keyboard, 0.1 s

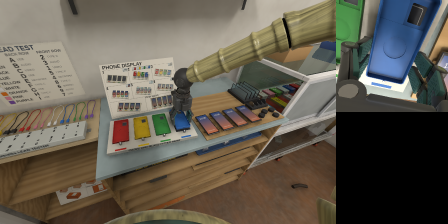R 67 487 517, 0 100 0, 97 -1 24, 75. Base. Camera 1392, 0 65 76, 100 0 0

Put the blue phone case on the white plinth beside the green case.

> f3 j1 x6
